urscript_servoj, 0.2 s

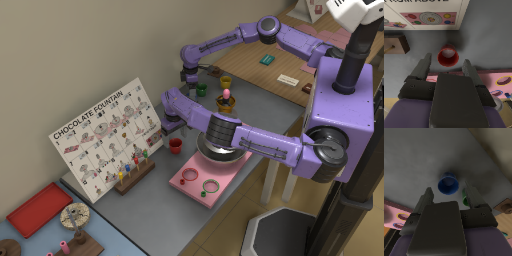R joints 100 27 54 60 -41 -81 19, 637 -250 71, 0 0 -100, 48 -88 0, 78. L joints 100 7 55 60 -40 -80 37, 599 52 70, 0 0 -100, -52 -86 0, 78. Torso joints 742. Base. Camera 208 963 1116, 23 -67 -71, -95 -33 0
servoj([1.7526, 0.4738, 0.9368, 1.0385, -0.7216, -1.4158, 0.3314]) # right
rq_move(42) # right
servoj([1.7524, 0.1161, 0.9682, 1.0546, -0.6978, -1.3981, 0.6411]) # left
rq_move(42) # left
set_torso([0.742])
set_base([0.000, 0.000, 0.0000])

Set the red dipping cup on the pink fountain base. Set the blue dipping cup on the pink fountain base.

servoj([1.7100, 0.4594, 0.9265, 1.0140, -0.7386, -1.3706, 0.3074]) # right
servoj([1.7124, 0.1024, 0.9508, 1.0296, -0.7193, -1.3593, 0.6199]) # left
set_base([0.000, 0.000, 0.0005])
